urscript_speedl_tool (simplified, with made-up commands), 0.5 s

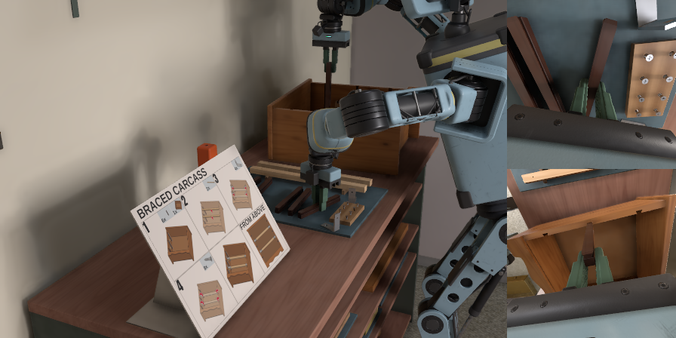R 240 416 1957, -1 100 0, -91 -1 41, 13. L 171 728 1574, -1 100 0, 68 1 -73, 13. Base. Camera 750, -1 36 93, 100 2 0

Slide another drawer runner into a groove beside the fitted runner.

right: speedl(in_tool([0.001, -0.001, 0.015, 0.00, 0.00, 0.00]), a=5)
right: rq_move(255)
left: speedl(in_tool([-0.002, -0.001, -0.002, 0.00, 0.00, 0.00]), a=5)
left: rq_move(254)
set_base([0.000, 0.000, 0.000])
